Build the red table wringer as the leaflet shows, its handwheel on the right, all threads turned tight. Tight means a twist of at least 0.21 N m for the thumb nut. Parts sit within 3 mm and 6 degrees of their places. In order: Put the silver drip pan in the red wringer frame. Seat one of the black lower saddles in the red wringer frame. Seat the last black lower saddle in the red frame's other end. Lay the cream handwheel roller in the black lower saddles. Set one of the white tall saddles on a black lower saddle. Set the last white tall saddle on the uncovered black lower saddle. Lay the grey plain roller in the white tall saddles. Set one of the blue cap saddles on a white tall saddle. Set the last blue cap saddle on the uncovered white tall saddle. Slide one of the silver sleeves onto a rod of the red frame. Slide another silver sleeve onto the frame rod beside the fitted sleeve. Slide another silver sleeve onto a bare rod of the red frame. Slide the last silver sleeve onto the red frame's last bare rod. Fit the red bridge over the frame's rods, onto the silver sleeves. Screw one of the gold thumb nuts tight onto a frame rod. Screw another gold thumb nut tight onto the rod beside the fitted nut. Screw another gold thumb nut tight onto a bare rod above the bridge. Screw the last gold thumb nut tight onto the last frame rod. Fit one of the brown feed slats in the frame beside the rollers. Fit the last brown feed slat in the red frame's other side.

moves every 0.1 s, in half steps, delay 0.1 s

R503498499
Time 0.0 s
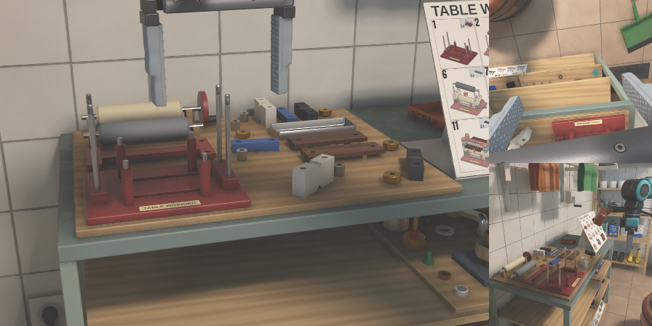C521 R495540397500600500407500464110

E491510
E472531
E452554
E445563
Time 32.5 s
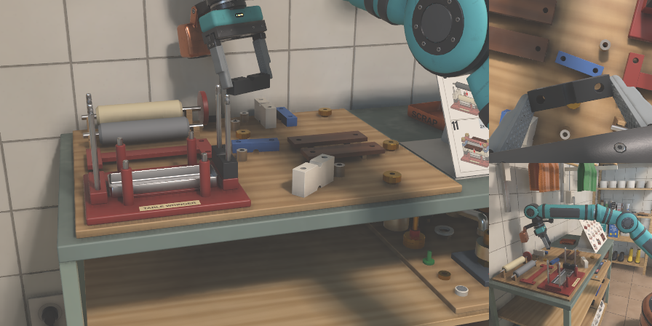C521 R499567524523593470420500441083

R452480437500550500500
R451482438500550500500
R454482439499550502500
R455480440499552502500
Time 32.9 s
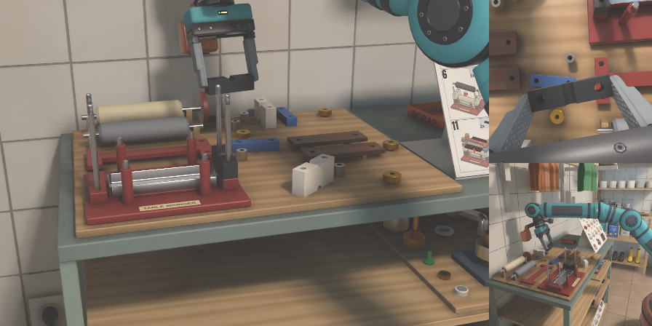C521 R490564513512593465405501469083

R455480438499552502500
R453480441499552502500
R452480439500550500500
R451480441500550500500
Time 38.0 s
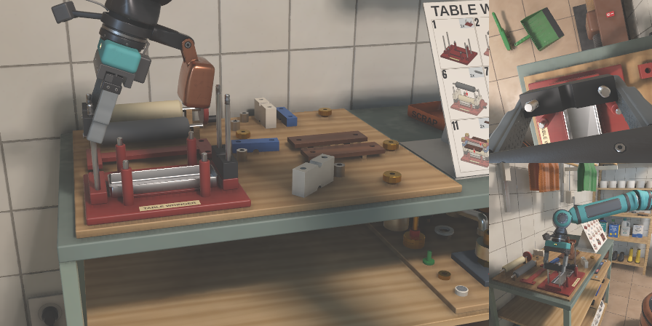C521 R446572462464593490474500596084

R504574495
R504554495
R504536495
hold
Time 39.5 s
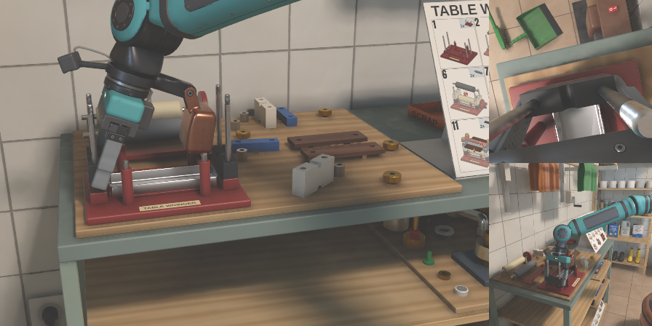C521 R446585462464593490474500596083

R504516495
R502516494
R504510495
R504512495
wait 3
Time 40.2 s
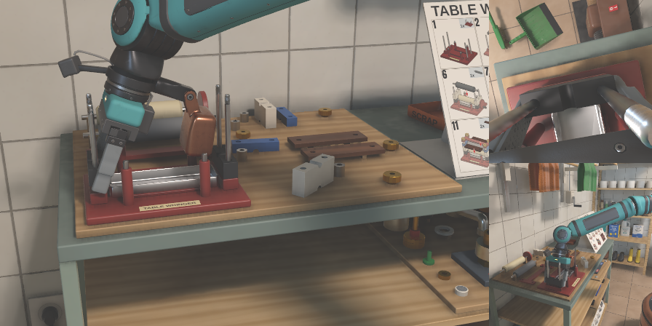C521 R446587462464593490474500596083

R502514494
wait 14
R503504497500500500500
R502496499500500500510
R502496499500500500507
R502494499
hold
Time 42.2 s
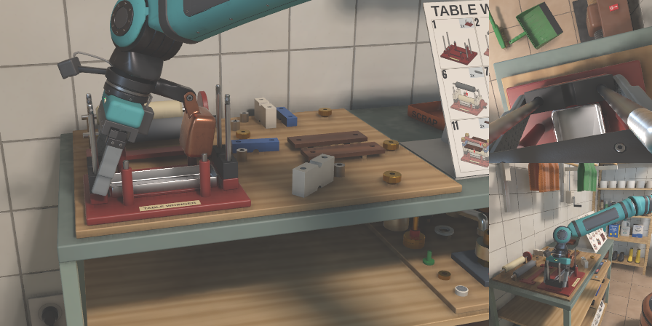C521 R446587462464593490473500596090

hold
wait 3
R502492499
R502474499
R502446499
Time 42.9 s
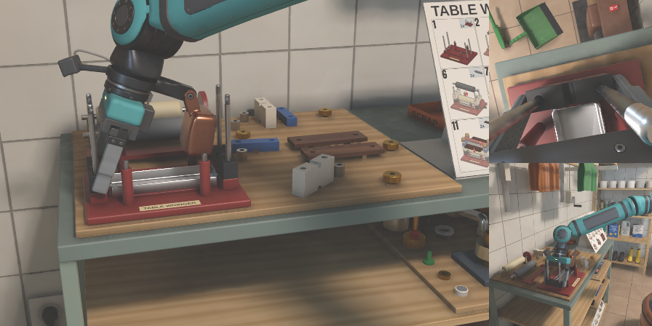C521 R446586462464593490474500596090

R502412499
R502384499
R502368499
R501360502
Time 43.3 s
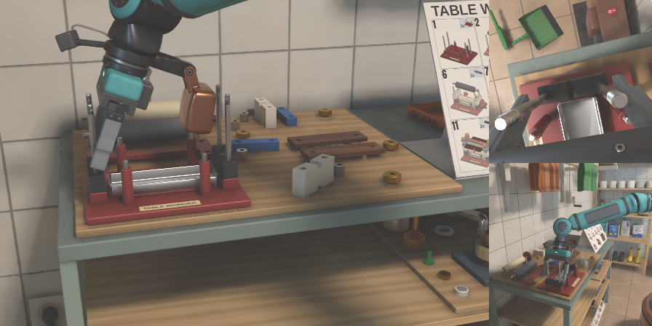C521 R446573462464593490474500596090

R502366521
R502380546
R504412582500500500500
R505446611501500498464
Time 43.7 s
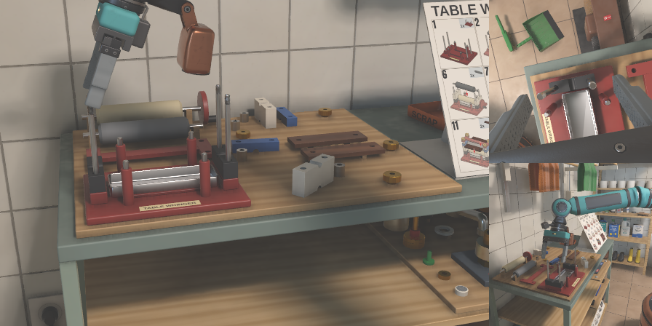C521 R446552466464593490474500596090

R506482630
R506504636
R505520638
R505530638500502500500
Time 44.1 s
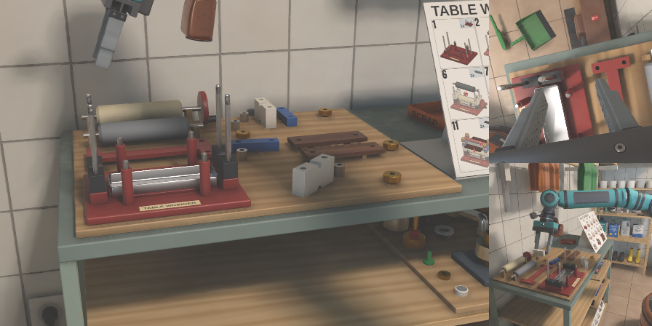C521 R446549486465593490473500596054

R506538636
R506542635501502498500
R508546633
R506550630502500499500
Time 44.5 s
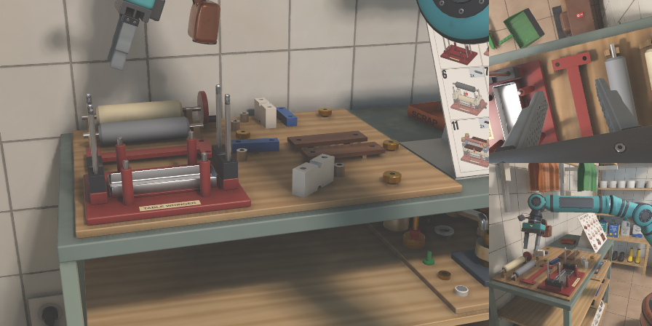C521 R447555508466593490474501597054

R507554628
R506558626
R506562622
R506566614501502498500
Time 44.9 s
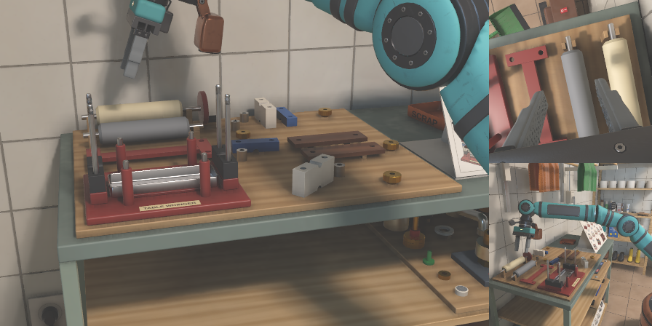C521 R447564529466594491474500597054

R504564590
R504554563
R503534534
hold
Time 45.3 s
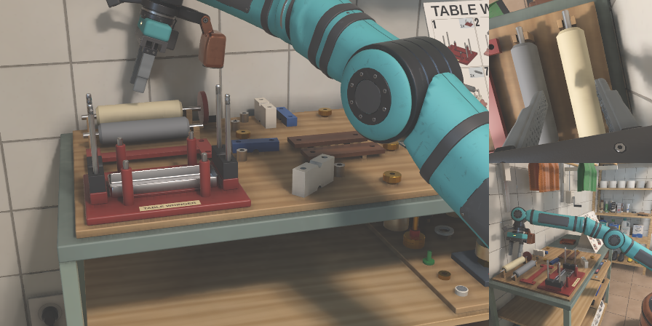C521 R448574544467594491475500597054

R503504503
hold
hold
hold
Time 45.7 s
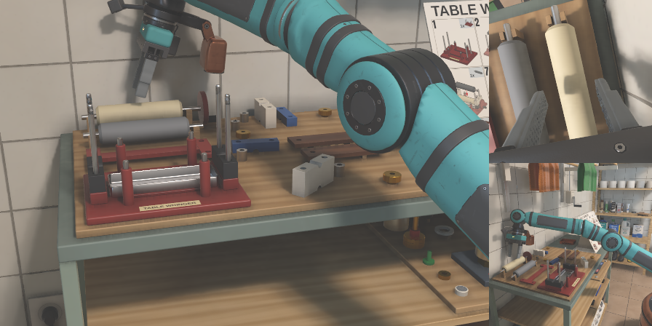C521 R448576545467594491475500597054

hold
R503498497
hold
hold
hold
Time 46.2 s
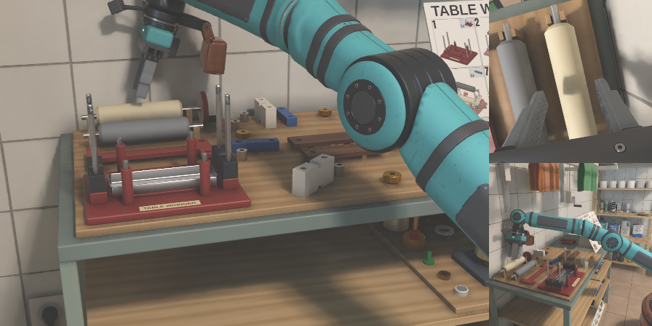C521 R448576545467594491475500597054

R513504499502500492500
R523512500504498485500
R529522501506498477500
R531530502509500475500
R525536500507500481500
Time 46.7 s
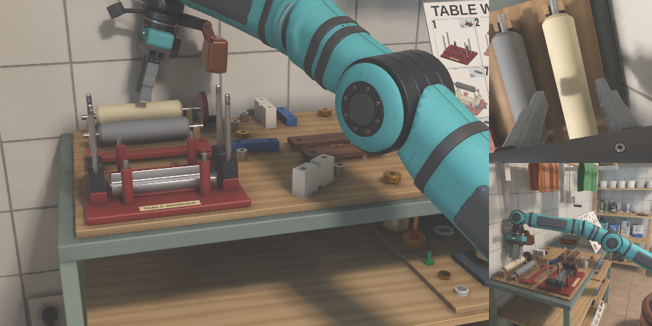C521 R451578545475597493474500597054

R517538498
R511534499
R504530499
R502520499
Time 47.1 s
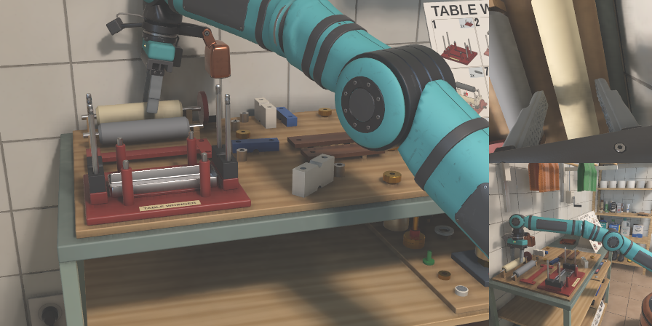C521 R453585546482598495474500597054

R502512499
hold
hold
hold
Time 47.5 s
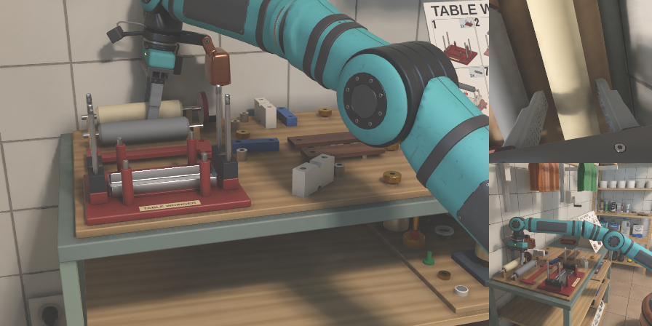C521 R453587546482598495474500597054

R502498499500500500480
hold
hold
hold
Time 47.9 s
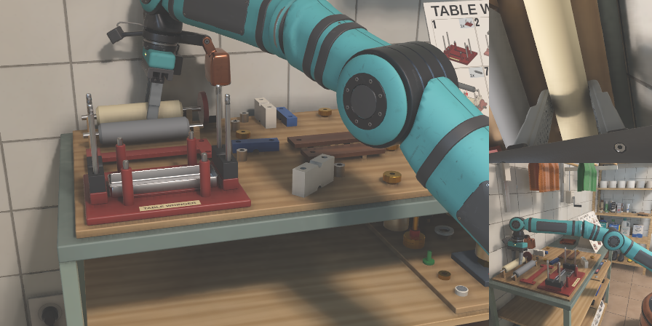C521 R453587546482598495474500597039

R503492497
R504472493500500500494
R506446485
R514422456
R524408426
R531408399
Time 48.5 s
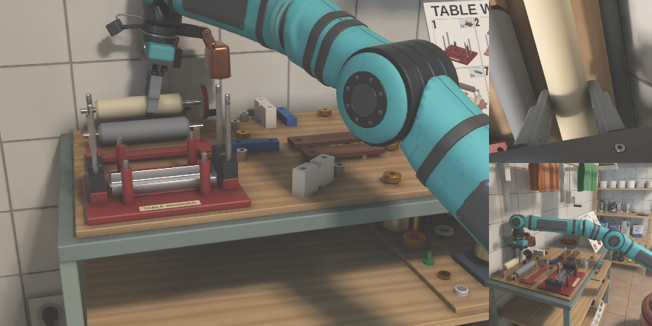C521 R454580542482598495474500597039

R536410383
R538418376
R539424372
R539428370
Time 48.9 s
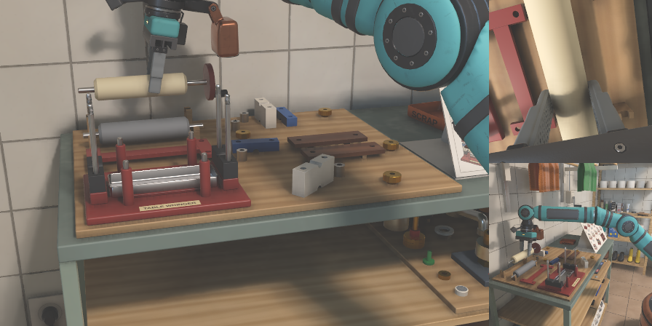C521 R459567524482598496474499597039

R540430368
R540434366
R540438366
R541444364
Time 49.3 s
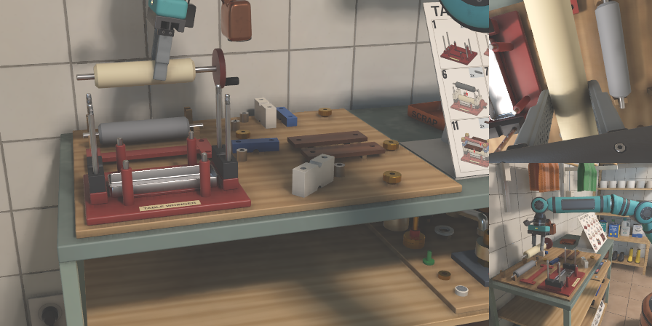C521 R464557503482598496474499597039

R539452361
R542470360
R541490364
R533536393498498499500
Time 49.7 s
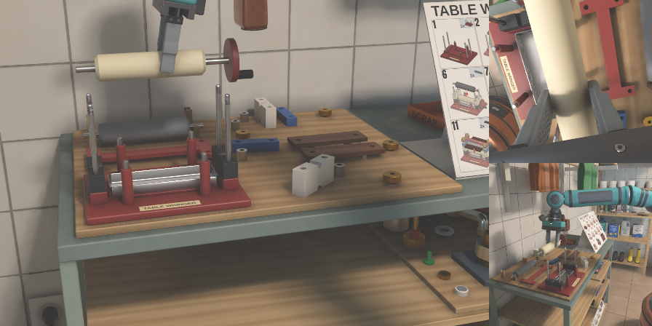C521 R470551481482598496474499597039

R523582430
R511620466
R506632485
R506616493
